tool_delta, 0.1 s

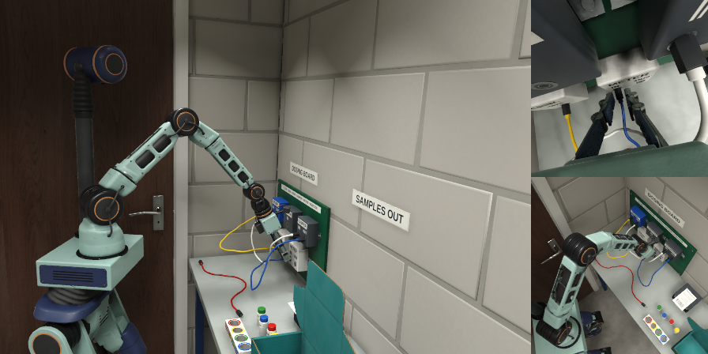R 94 582 1505, 44 89 12, 26 0 -96, 26. Base. Camera 700, 1 19 98, 100 -4 0

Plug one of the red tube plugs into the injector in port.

R500500493
